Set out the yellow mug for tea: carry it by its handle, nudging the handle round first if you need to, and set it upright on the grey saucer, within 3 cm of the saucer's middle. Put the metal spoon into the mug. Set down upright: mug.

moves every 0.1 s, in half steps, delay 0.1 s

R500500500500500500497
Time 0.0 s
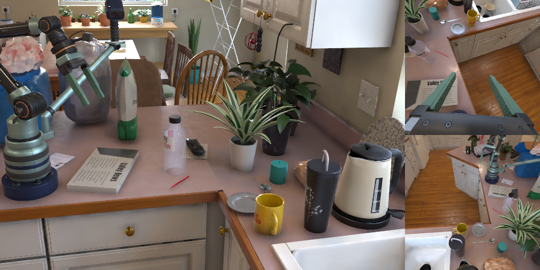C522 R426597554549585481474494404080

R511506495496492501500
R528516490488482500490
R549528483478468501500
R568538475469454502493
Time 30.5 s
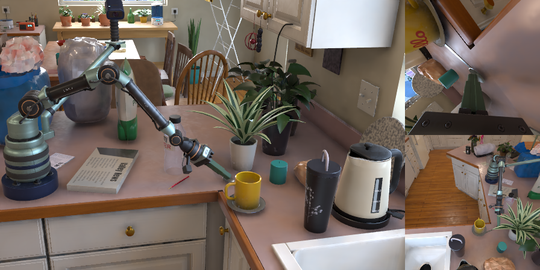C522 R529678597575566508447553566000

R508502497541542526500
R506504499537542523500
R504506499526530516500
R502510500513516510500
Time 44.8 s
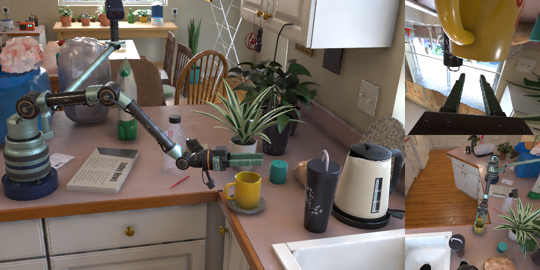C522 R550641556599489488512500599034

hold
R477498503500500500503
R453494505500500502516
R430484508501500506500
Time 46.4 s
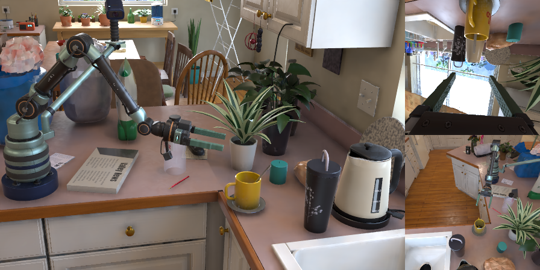C522 R521629559598514488512500599080

hold
hold
hold
hold
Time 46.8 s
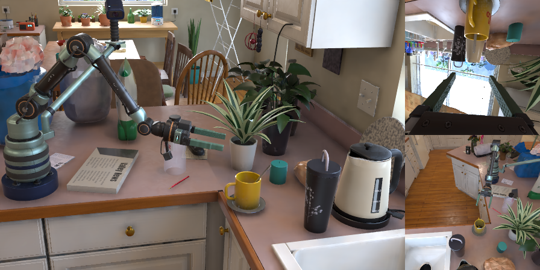C522 R521629559598514488512500599080

done
